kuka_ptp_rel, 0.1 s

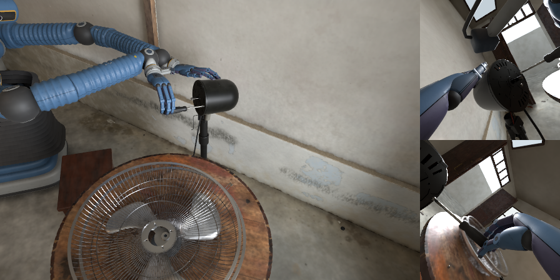R joints 155 49 -124 87 39 -112 92, 888 -622 864, -1 -64 -77, 20 -75 63, 20, tips 14 28 144, 25 63 143, 7 63 144, -10 53 137. L joints 127 -16 -94 36 86 -11 33, 1049 -469 808, 30 -67 -68, -67 36 -65, 18, tips 62 -120 84, 33 -153 119, -17 -153 126, -23 -143 126. Torso joints 12. Camera 765 -1476 1616, 23 65 -73, 96 -29 5

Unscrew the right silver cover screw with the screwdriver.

R: PTP_REL {A1 0.15, A2 0.21, A3 -0.10, A4 0.51, A5 -0.31, A6 -0.39, A7 0.02}
R: GRIP(4.7)
L: GRIP(2.7)
